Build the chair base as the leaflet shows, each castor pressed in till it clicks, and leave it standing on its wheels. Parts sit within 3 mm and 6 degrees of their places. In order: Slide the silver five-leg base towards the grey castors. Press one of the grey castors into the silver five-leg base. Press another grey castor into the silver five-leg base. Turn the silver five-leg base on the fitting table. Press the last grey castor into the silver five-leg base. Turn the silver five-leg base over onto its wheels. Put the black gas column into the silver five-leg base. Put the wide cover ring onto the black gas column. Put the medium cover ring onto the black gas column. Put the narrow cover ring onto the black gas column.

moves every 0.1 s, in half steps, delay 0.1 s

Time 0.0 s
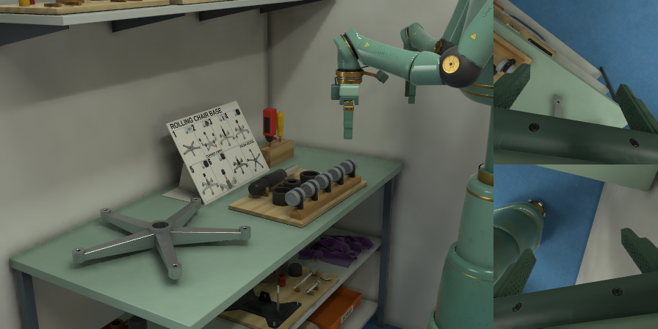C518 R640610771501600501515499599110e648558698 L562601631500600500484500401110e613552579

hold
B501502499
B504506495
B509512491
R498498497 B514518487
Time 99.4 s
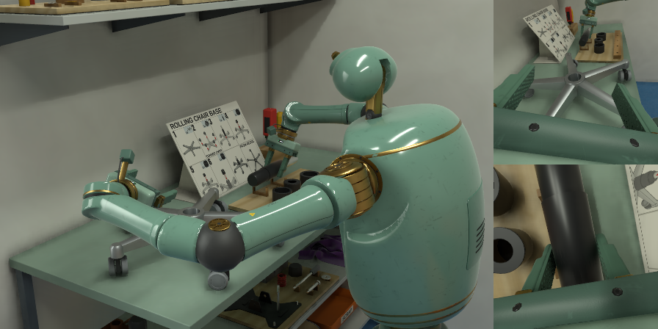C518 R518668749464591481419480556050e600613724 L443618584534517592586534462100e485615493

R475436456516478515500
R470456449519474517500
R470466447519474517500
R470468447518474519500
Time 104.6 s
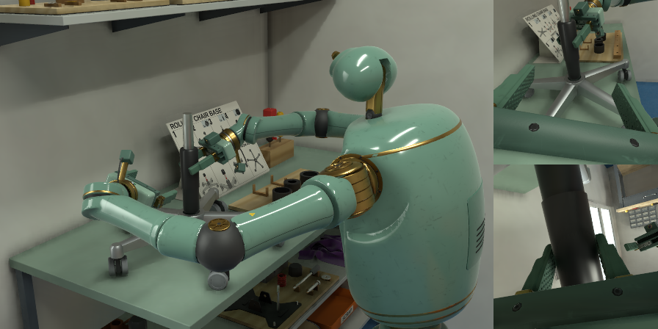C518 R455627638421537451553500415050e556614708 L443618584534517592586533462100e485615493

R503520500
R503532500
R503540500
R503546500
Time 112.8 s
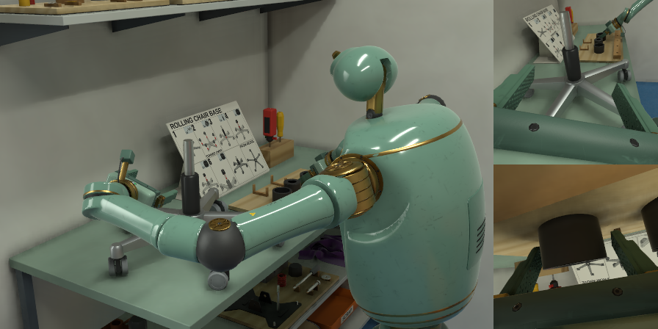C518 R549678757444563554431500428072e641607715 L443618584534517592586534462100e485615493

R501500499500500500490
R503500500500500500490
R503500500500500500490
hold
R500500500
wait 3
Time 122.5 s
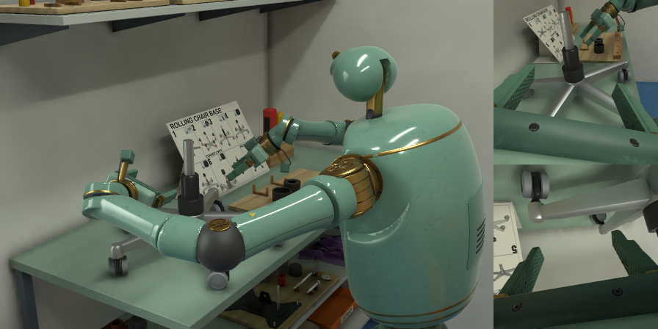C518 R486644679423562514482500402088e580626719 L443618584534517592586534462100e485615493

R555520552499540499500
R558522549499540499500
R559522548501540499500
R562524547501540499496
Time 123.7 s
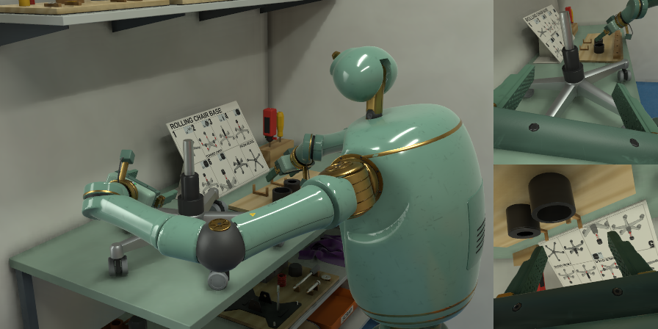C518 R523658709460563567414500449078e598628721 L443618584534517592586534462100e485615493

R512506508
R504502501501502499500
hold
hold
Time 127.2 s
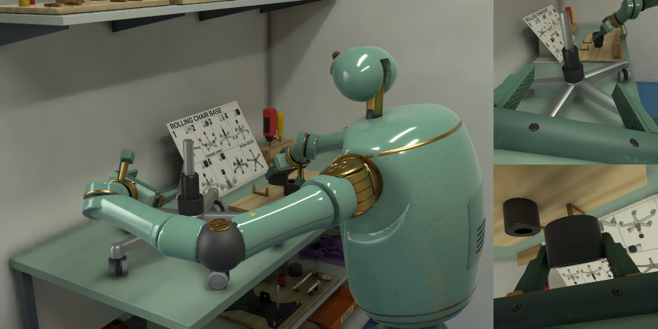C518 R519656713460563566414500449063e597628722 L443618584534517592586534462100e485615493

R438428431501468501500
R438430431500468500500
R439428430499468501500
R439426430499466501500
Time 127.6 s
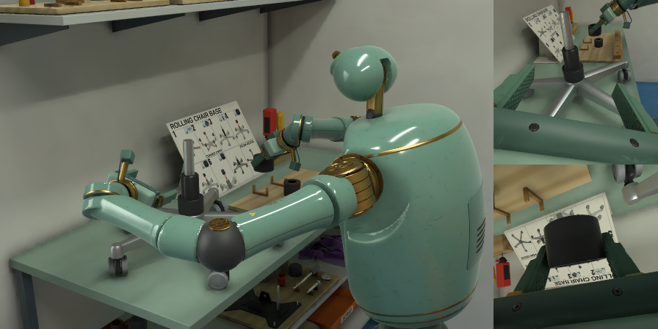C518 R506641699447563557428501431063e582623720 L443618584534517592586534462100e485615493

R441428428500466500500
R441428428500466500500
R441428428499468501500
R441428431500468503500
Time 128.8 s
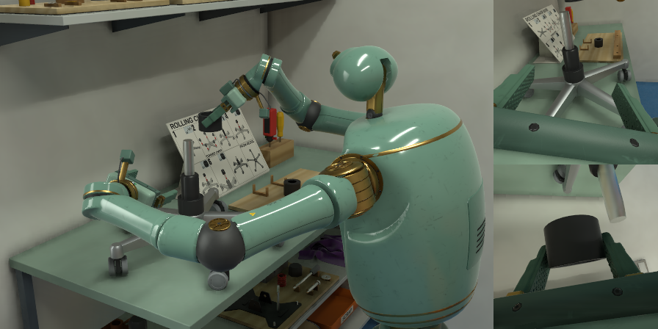C518 R467597653423564509489501401063e543605696 L443618584534517592586534462100e485615493

R445506438
R464508460
R482504481500500503500
hold
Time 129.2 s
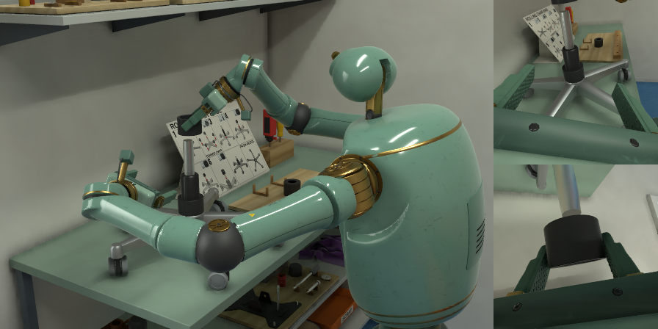C518 R456597640423564505494500400063e534605683 L443618584534517592586533462100e485615493

hold
hold
R501506501
R502516504
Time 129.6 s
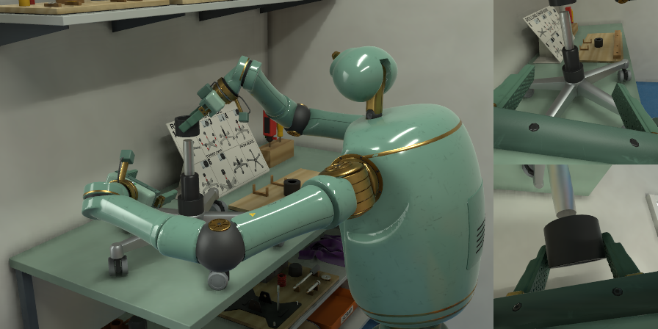C518 R455598639423563505494500400063e534605682 L443618584534517592586534462100e485615493

R500538506
R499562504
R500580503
R501586501
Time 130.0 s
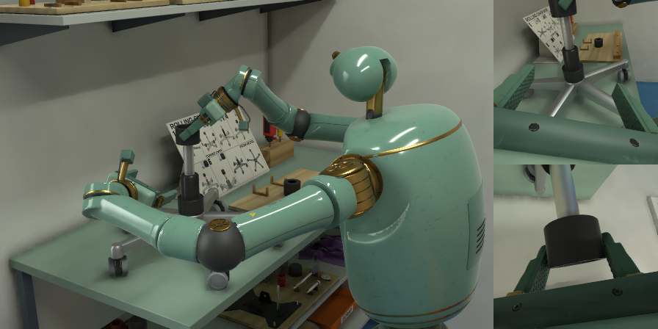C518 R454606640423563505494500400063e535611684 L443618584534517592586534462100e485615493

R501582501
R500574500
R501554499
R503540500
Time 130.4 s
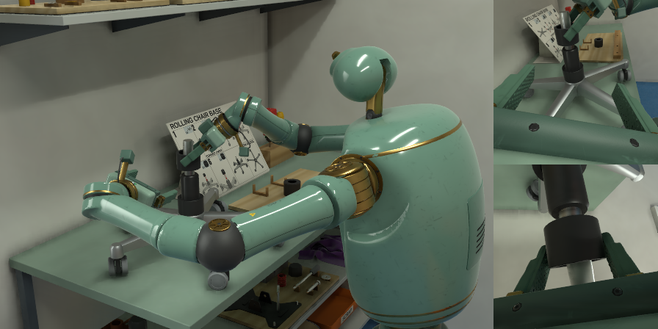C518 R454621640423563505494500400063e538622686 L443618584534517592586534462100e485615493

R503546500
R500560500e514544499
R500562500
R501552501
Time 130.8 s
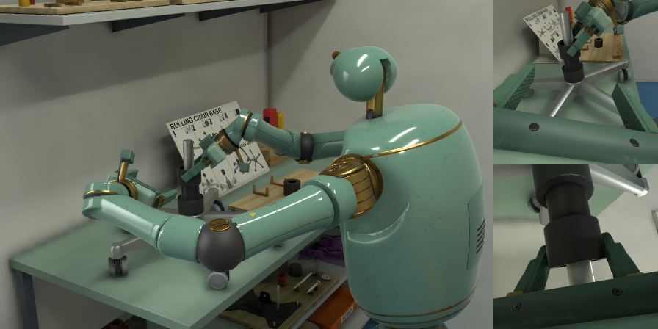C518 R455632640423563505494500400063e540629686 L443618584534517592586534462100e485615493

R501536501
R500520500
R500508500
hold
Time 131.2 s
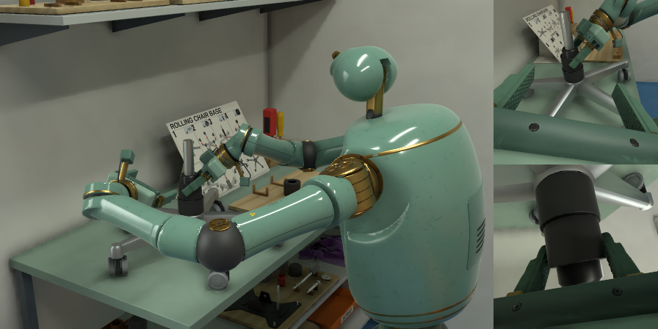C518 R454642640423563505494500400063e542634687 L443618584534517592586534462100e485615493

hold
R500500500
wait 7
R500498500500500500524
hold
hold
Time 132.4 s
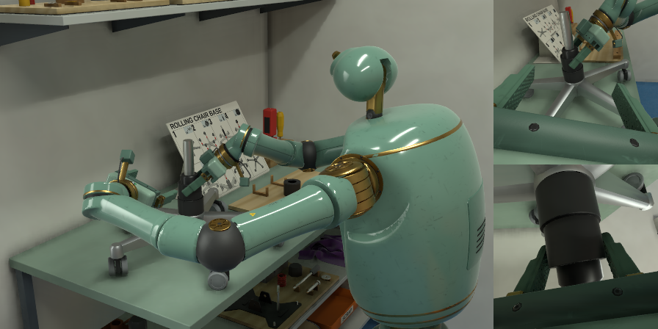C518 R454642640423563505494500400063e542634686 L443618584534517592586534462100e485615493

hold
R503498500
R511496499
R525490499
R545478497
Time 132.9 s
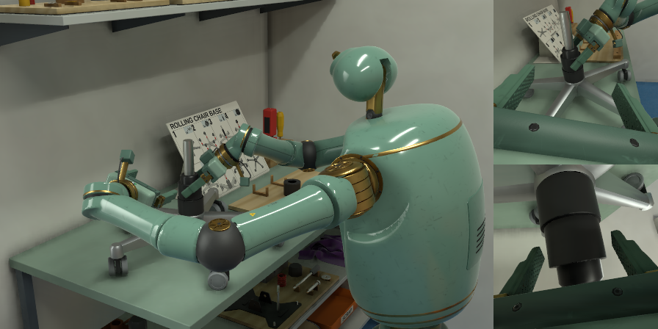C518 R455642640423563505494500400087e542634687 L443618584534517592586534462100e485615493

R568468496
R578464505
R583468521500502500500
R571486550
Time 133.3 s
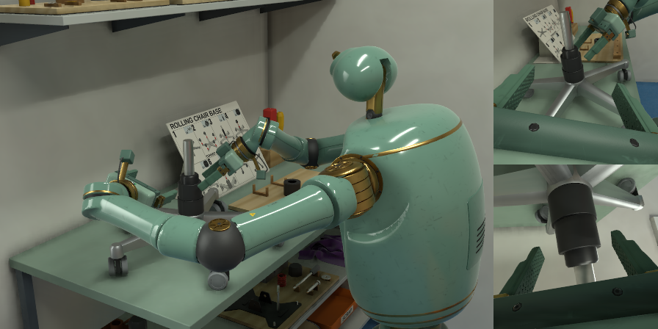C518 R466637639422563505494500400087e546633692 L443618584534517592586534462100e485615493

R552508583499504499500e567514560
R540522602500506497500e583522563
R538526608501506499497e591518560
R540524605500504500500e600514556
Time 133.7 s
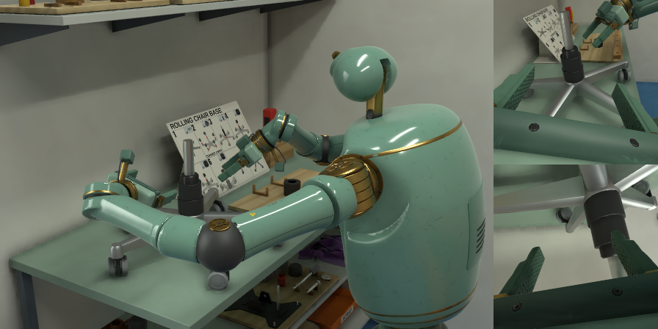C518 R480637655422563507491500400087e559635704 L443618584534517592586533462100e485615493

R548524602500504500500
R555526597500506500500
R561526594500506500497
R566526591500506500500
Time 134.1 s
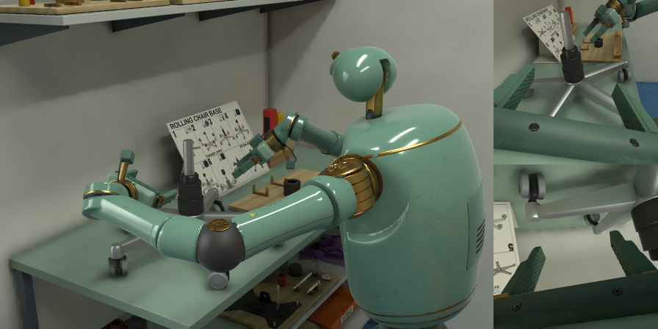C518 R490642677423563509488500401084e582637715 L443618584534517592586534462100e485615493

R569526588500506500500
R573526586500506500500
R576526583500504500496
R577526582500504500500
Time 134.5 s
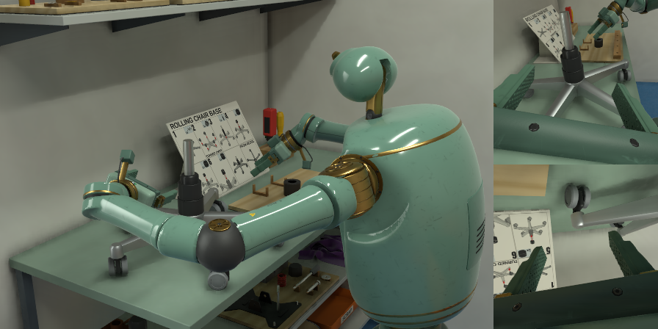C518 R504648696423563512484500401081e609631721 L443618584534517592586534462100e485615493

R578526580500506500500
R578524580500506500500
R578524580500506500496
R578524580
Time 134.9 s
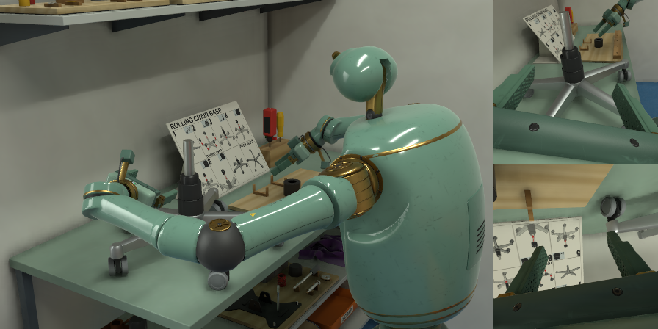C518 R520654713424563515480500402077e633611719 L443618584534517592586534462100e485615493

R580526579500504500500
R568522565500504500500
R548514548500504500500
R529508528
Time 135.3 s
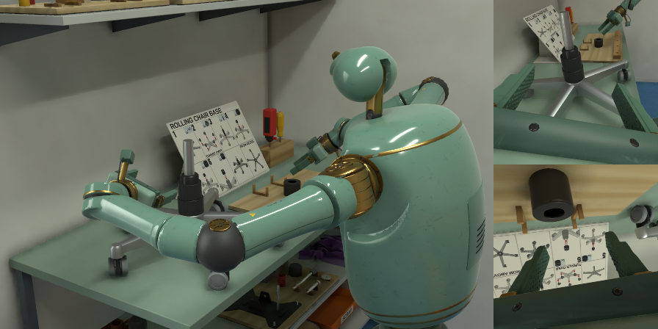C518 R536659729424563517478500403073e642591713 L443618584534517593586534462100e485615493

R512504511
hold
hold
R500498500
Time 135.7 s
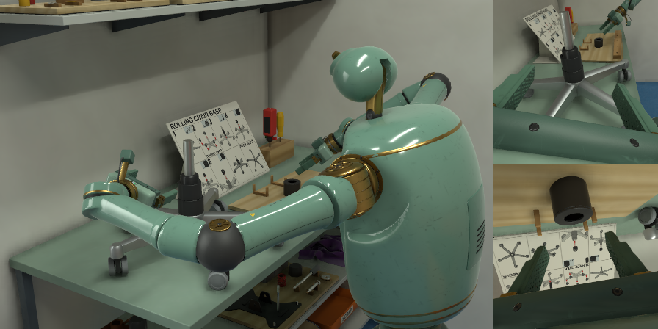C518 R540660733424563518477500403073e643588712 L443618584534517592586534462100e485615493

hold
R497504500
R490516499
R483528498
R477540499
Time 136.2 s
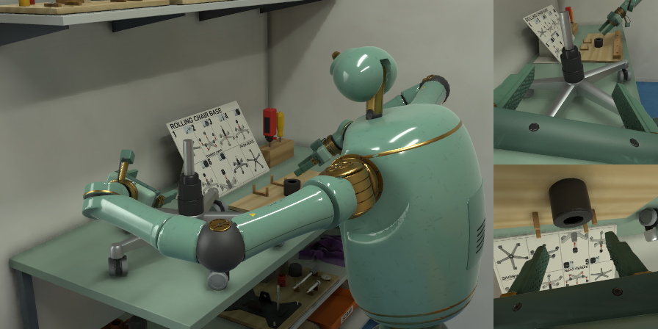C518 R538662733424563518477500403073e642591712 L443618584534517592586534462100e485615493

R476544500
R479546503
R485542502
R489538501
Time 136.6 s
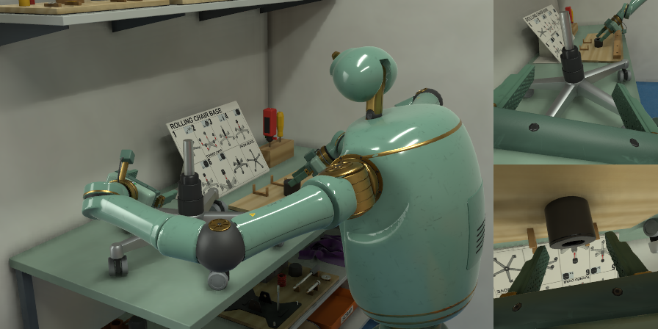C518 R533672733424563518477500403073e639602716 L443618584534517592586534462100e485615493

R492528500
R494518500
R499510501
hold
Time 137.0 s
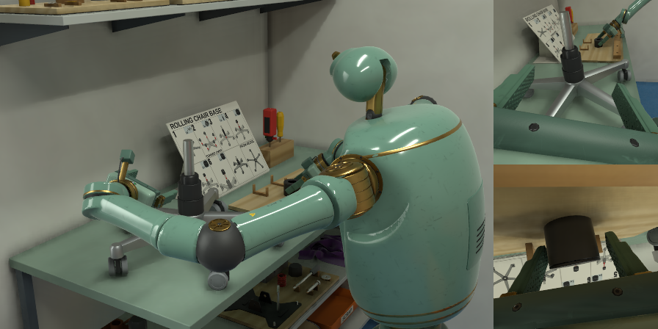C518 R532677734424563518477500403073e636608717 L443618584534517592586534462100e485615493

hold
R501498499500500500460
R500498500500500500460
R500498500500500500460
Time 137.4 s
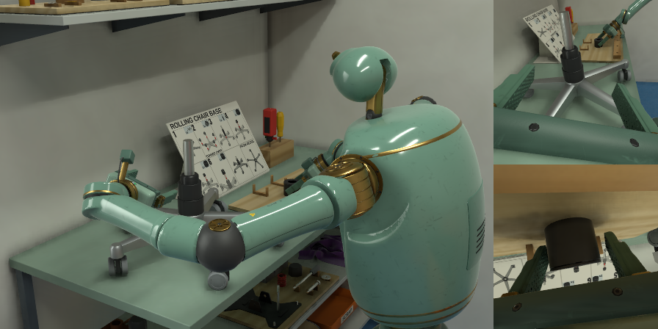C518 R532678734424563518477500403058e636608717 L443618584534517592586534462100e485615493

R500498500500500500490
R501498499500500500490
R501500499500500500490
hold
hold
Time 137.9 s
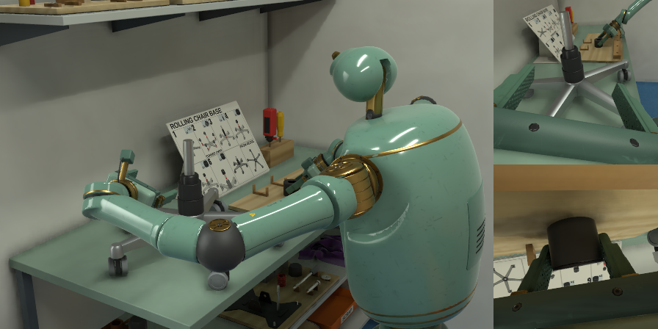C518 R532678734424563518477500403057e636608717 L443618584534517592586534462100e485615493

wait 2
R500484500
R500464500
R500440497
R495422493500498500500
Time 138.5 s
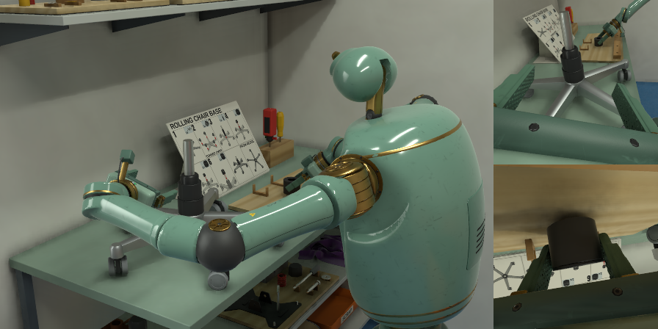C518 R532674734424563518477500403057e637606717 L443618584534517592586534462100e485615493

R483414477500494500500
R468418458500490500500e504496498
R454428443501486501500e491526508
R444436434499484501500
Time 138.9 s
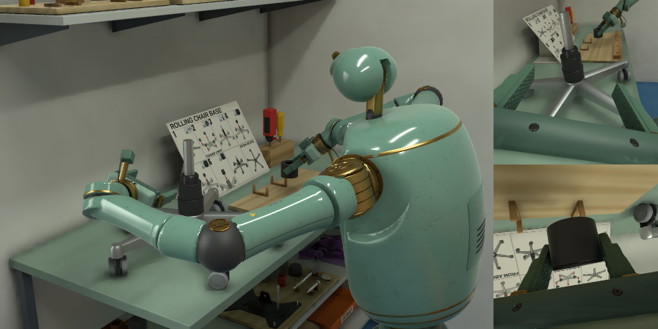C518 R528658729424563516480500402057e639601716 L443618584534517592586534462100e485615493

R442438430499482501500
R442444424500482500500e442574520
R440440426500482500500
R442440427500482500500
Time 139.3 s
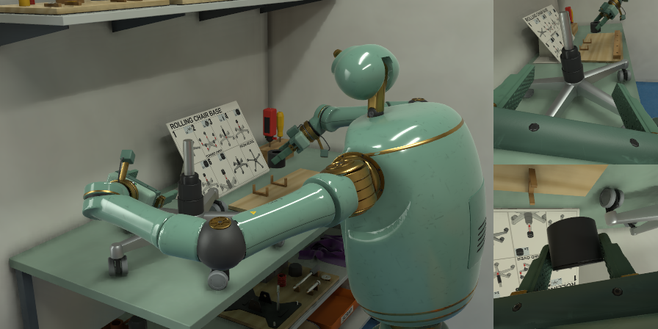C518 R516645714423563506493500400057e630612720 L443618584534517592586534462100e485615493

R442438427501482501500
R442440427501482501500
R442442427499482501500
R442442427499482501500
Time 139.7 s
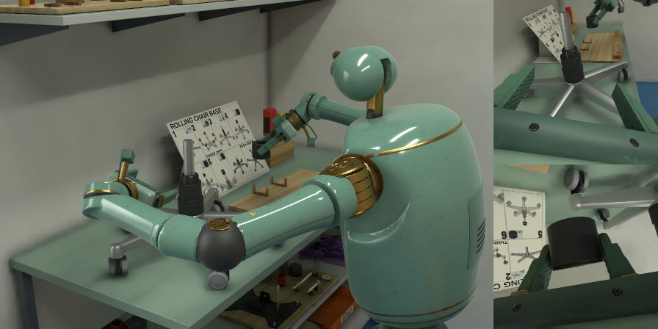C518 R505634701422563497504500400057e610624722 L443618584534517592586534462100e485615493

R445440427500482500500
R445440427500482500500
R443440428500482500500
R443440428501482501500
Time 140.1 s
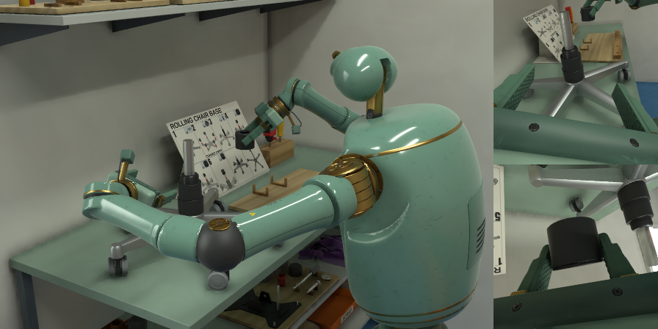C518 R491620683424563485519500402057e587623721 L443618584534517592586534462100e485615493

R445440427500482503500
R445440427499484501500
R445440427499484501500
R445442427499484501500
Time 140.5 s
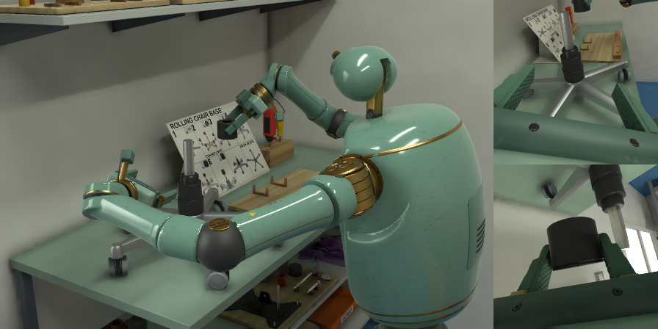C518 R479607668426563475532500405057e567616715 L443618584534517592586534462100e485615493

R442448424500484503500
R439460424500486503500
R436480422499492501500
R436498424499496501500
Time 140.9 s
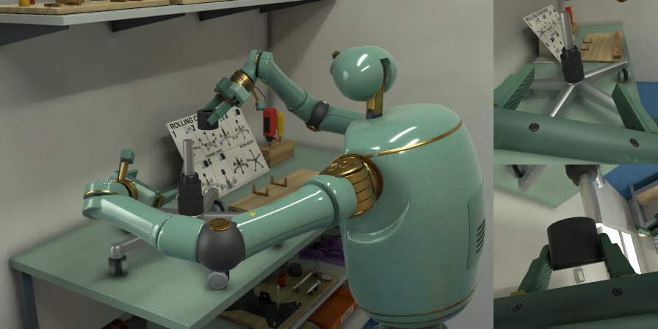C518 R466597652430563467543500410057e550607703 L443618584534517592586534462100e485615493

R451506441
R468508461
R483506483
hold
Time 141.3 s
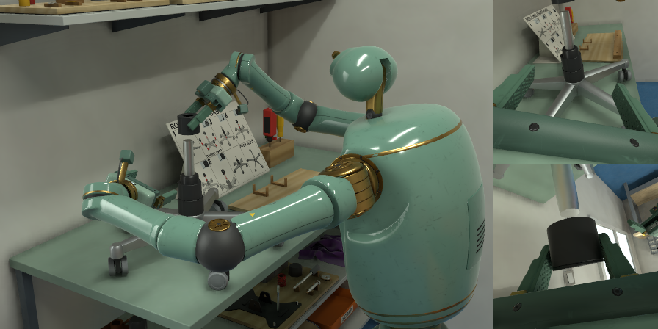C518 R455597639431563465545500410057e540605692 L443618584534517592586534462100e485615493

hold
hold
R503504503
R503514503
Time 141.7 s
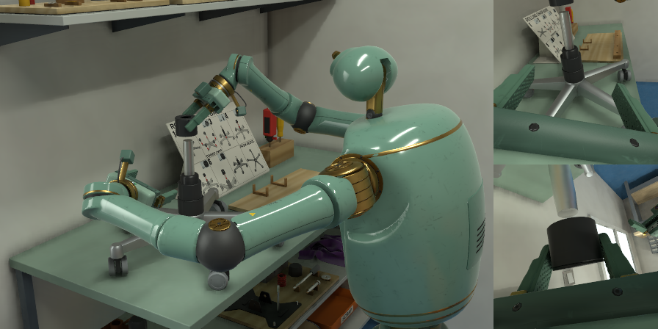C518 R454598638430563465544500410057e540606692 L443618584534517592586534462100e485615493

R503534503
R504550501
R504558501
R503554500
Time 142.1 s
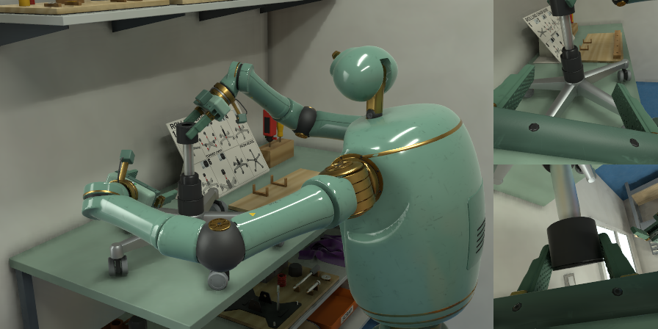C518 R455605639430563465544500410057e541611693 L443618584534517592586534462100e485615493

R501546501
R500540500
R501552499
R501566499
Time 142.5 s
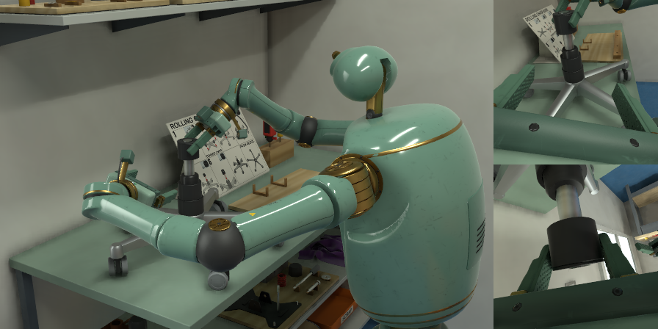C518 R455615639430563465544500410057e543618694 L443618584534517592586534462100e485615493

R501556501
R501536501e505530497
R503528500
R501526499
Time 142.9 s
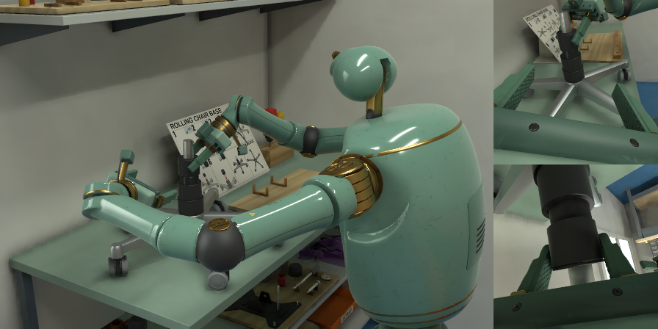C518 R455627639430563465544500410057e545626695 L443618584534517592586534462100e485615493

R500520500
R501512501
R501506501
hold
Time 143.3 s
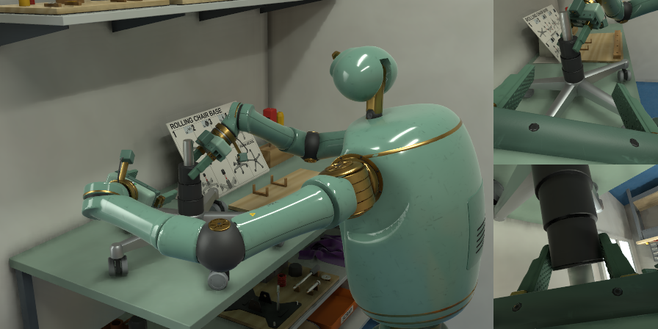C518 R455631639430563465545500410057e546630694 L443618584534517592586534462100e485615493

hold
R500500500501500499523
hold
hold
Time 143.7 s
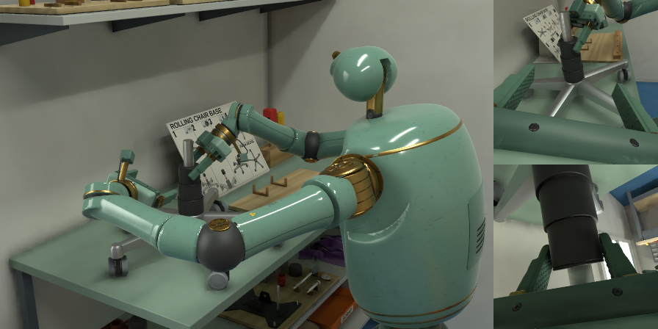C518 R455632639431563466544500410074e546630694 L443618584534517592586534462100e485615493

hold
R509494502
R522488509
R538476518
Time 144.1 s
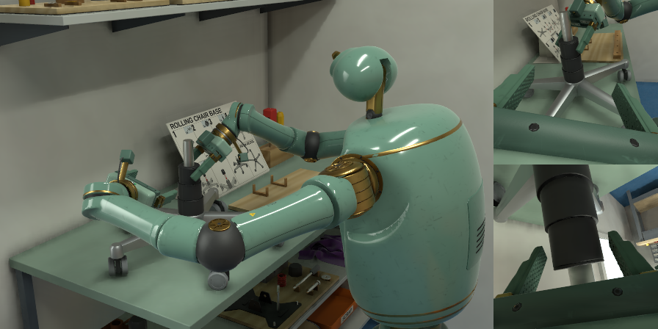C518 R456631639431563466544500410080e546629695 L443618584534517592586534462100e485615493

R555464528
R569458534
R573456535
R574456534
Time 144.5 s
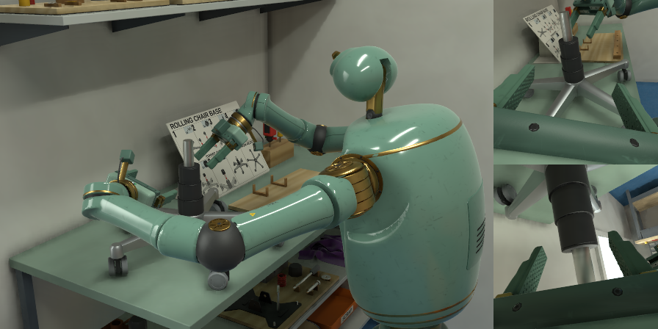C518 R468624645430563466544500410080e553626703 L443618584534517592586534462100e485615493

R573456533
R563462529
R547472523
R528484514
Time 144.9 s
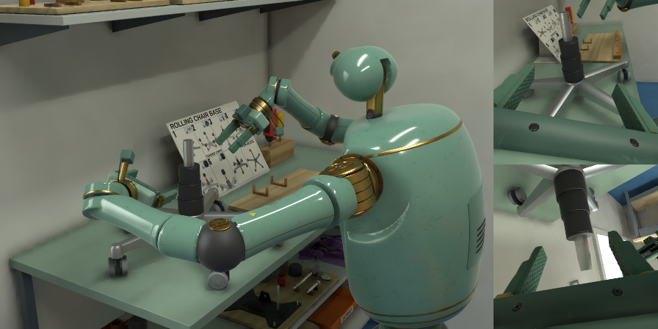C518 R482615652430563466544500410080e563621712 L443618584534517592586534462100e485615493

R512492505
hold
hold
hold
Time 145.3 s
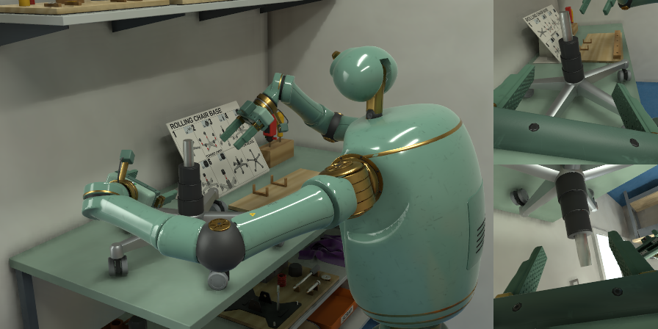C518 R484614653430563466544500410080e566619714 L443618584534517592586534462100e485615493

hold
hold
hold
hold
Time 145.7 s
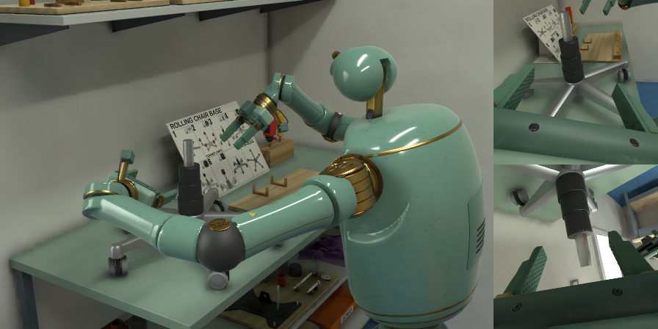C518 R484614653431563466544500410080e566619714 L443618584534517592586534462100e485615493

R503498500
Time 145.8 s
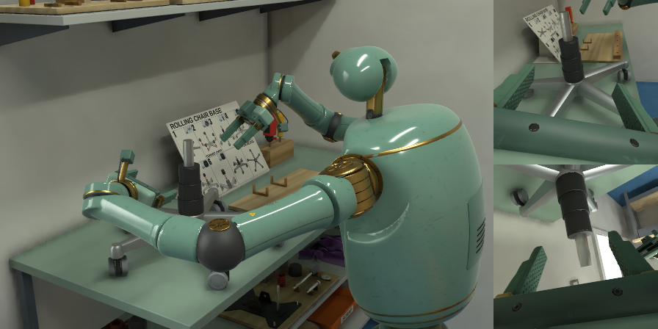C518 R484614653431563466544500410080e566619714 L443618584534517592586534462100e485615493

done
